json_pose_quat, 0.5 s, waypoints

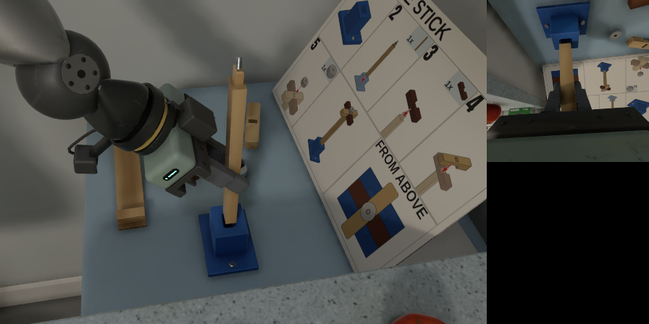R 604 133 155, 71 -1 -71, 1 100 -1, 21. Camera 517 -213 574, 18 64 -75, 98 -21 6
{"arm": {"position": [0.604, 0.133, 0.155], "rotation": [0.383, 0.004, 0.924, -0.006], "gripper": 0.021}}

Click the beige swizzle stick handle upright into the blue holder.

{"arm": {"position": [0.605, 0.134, 0.147], "rotation": [0.385, 0.001, 0.923, -0.001], "gripper": 0.000}}
